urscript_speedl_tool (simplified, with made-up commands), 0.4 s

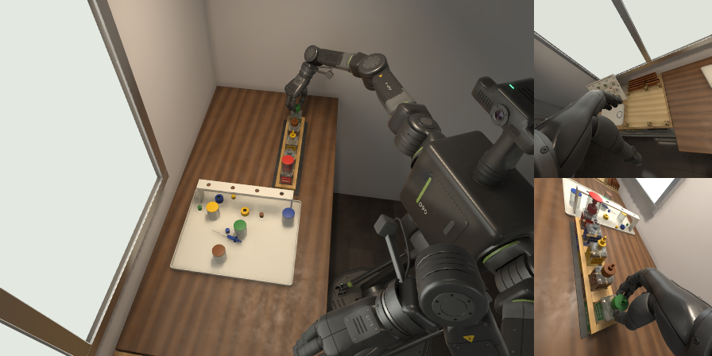R 127 1025 1184, 1 100 -2, -77 0 -64, 24, tips 14 26 124, 24 64 126, 6 64 126, -10 43 56, -22 42 51. L 105 594 140, 0 100 0, 96 0 28, 96, tips 15 12 123, 21 -106 124, 4 -106 125, -13 -107 122, -28 -104 102. Base. Camera 1154, 0 79 61, 100 0 0

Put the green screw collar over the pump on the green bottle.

right: speedl(in_tool([0.002, 0.000, 0.004, -0.01, -0.01, 0.20]), a=5)
right: rq_move(231)
right: set_thumb([0.000, 0.000, 0.000])
right: set_index([0.000, 0.000, 0.000])
right: set_middle([0.000, 0.000, 0.000])
right: set_ring([0.000, 0.000, 0.000])
right: set_little([0.000, 0.000, 0.000])
left: speedl(in_tool([-0.001, 0.002, -0.001, 0.00, 0.00, 0.00]), a=5)
left: rq_move(0)
left: set_thumb([0.000, 0.000, 0.000])
left: set_index([0.000, 0.000, 0.000])
left: set_middle([0.000, 0.000, 0.000])
left: set_ring([0.000, 0.000, 0.000])
left: set_little([0.000, 0.000, 0.000])
set_base([0.000, 0.000, 0.000])
